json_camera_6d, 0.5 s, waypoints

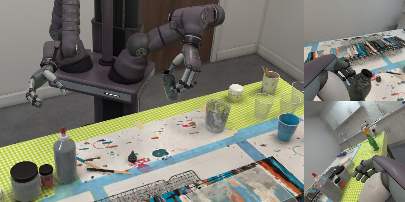R -355 -15 1479, 52 74 -44, -82 28 -50, 74, tips 15 -3 139, 21 87 140, 4 86 141, -12 87 136, -27 89 121. L 65 -61 1455, -57 75 33, -42 -61 67, 40, tips 15 -12 139, 21 -66 140, 4 -67 141, -12 -63 136, -27 -63 120. Camera 977, 5 -83 -55
{"right": {"position": [-0.355, -0.015, 1.479], "rotation": [0.242, -0.618, -0.748, -0.822, 0.280, -0.496], "gripper": 0.074, "thumb": [0.015, -0.003, 0.139], "index": [0.021, 0.087, 0.140], "middle": [0.004, 0.086, 0.141], "ring": [-0.012, 0.087, 0.136], "little": [-0.027, 0.089, 0.121]}, "left": {"position": [0.065, -0.061, 1.455], "rotation": [-0.702, -0.244, -0.669, -0.425, -0.611, 0.668], "gripper": 0.040, "thumb": [0.015, -0.012, 0.139], "index": [0.021, -0.066, 0.140], "middle": [0.004, -0.067, 0.141], "ring": [-0.012, -0.063, 0.136], "little": [-0.027, -0.063, 0.120]}}

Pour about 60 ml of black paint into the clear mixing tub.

{"right": {"position": [-0.355, -0.015, 1.479], "rotation": [0.244, -0.619, -0.747, -0.816, 0.285, -0.503], "gripper": 0.074, "thumb": [0.015, -0.004, 0.139], "index": [0.021, 0.087, 0.140], "middle": [0.004, 0.086, 0.141], "ring": [-0.012, 0.088, 0.136], "little": [-0.027, 0.089, 0.121]}, "left": {"position": [0.204, -0.066, 1.512], "rotation": [-0.833, 0.014, -0.553, -0.409, -0.688, 0.599], "gripper": 0.025, "thumb": [0.017, -0.041, 0.133], "index": [0.020, -0.050, 0.135], "middle": [0.004, -0.058, 0.137], "ring": [-0.012, -0.060, 0.135], "little": [-0.027, -0.062, 0.120]}}
